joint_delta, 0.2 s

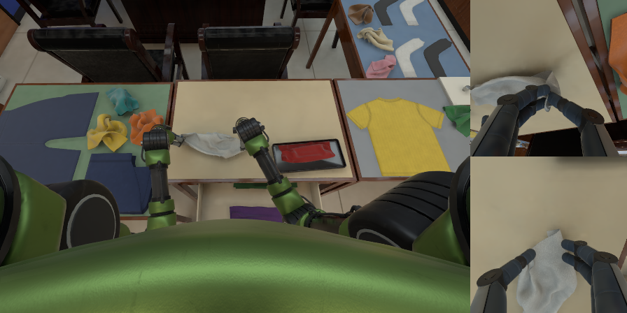R joints -28 -2 104 -13 -64 -160, 477 -36 835, 0 0 -100, -99 -17 0, 39, tips 0 -29 146, 12 28 147, -12 28 147. L joints 8 -14 117 -12 -58 -127, 480 255 860, 32 -28 -91, 64 77 -1, 0, tips 0 6 142, 12 -6 145, -12 -7 145. Torso joints 659. Base. Head 0 69. Camera 88 1 1638, 36 0 -93, 0 -100 0

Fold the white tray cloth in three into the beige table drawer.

R532464537555513414501t500500500i500500500m500500500 L500500500500500500501t500494497i500505498m500507497 B500500500
